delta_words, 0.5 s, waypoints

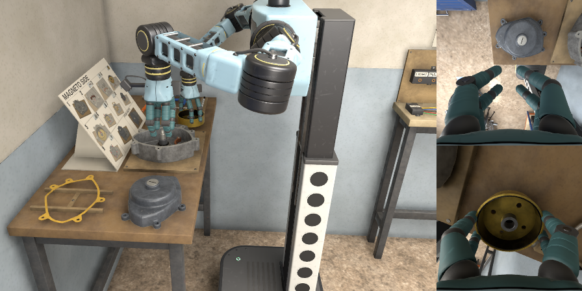R -113 641 1462, 1 100 -1, -46 1 89, 97, tips 19 -56 132, 19 57 132, -19 59 132, -19 -58 131. L -136 413 855, 1 100 0, 6 0 100, 23, tips 19 19 131, 19 -20 131, -19 -20 131, -19 20 131. Base. Camera 1520, 0 47 88, 100 0 0

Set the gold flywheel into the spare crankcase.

R left 30 up 100 near 90 cw 1 close 15t499531501i500451498m500450498r500549498 L right 1 up 1 tipaway 0 close 1t500500500i500501499m500500499r500501500 B500500500
